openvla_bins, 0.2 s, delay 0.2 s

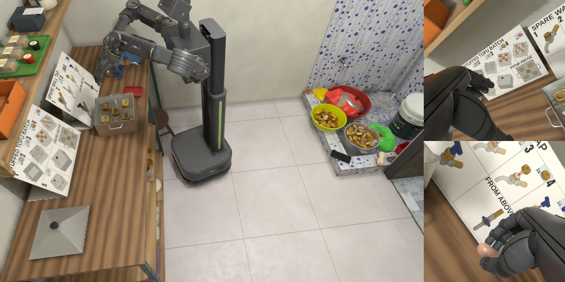R -656 -446 1714, 3 51 86, -94 31 -15, 15, tips 13 25 105, 20 53 105, 5 53 105, -8 34 52, -18 33 47. L -474 -291 1261, 0 60 80, 91 -34 25, 81, tips 13 10 103, 18 -89 104, 3 -90 105, -11 -90 102, -24 -88 86. Base. Camera 1266, 0 -60 -80

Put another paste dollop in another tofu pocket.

144 158 109 125 129 126 2 128 128 128 128 128 128 128 128 128 128 128 128 128 128 128 128 128 128 128 128 128 255 128 128 128 128 128 128 128 128 128 128 128 128 128 128 128 128 128 128
